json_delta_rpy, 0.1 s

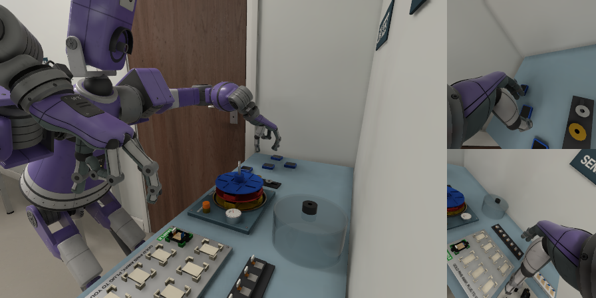R 447 -230 1033, -1 0 -100, 94 35 0, 96, tips 15 -12 123, 24 105 124, 6 106 125, -10 40 67. L 454 431 901, 0 0 -100, -69 -72 0, 55, tips 15 -12 124, 23 -82 125, 6 -81 125, -10 -40 66. Base. Camera 734 -423 1193, -46 83 -31, 88 48 -2

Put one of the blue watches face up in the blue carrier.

{"left": {"position": {"x": -0.5, "y": 28.1, "z": -4.5}, "rotation": {"roll": 0.1, "pitch": 0.4, "yaw": 6.2}}}
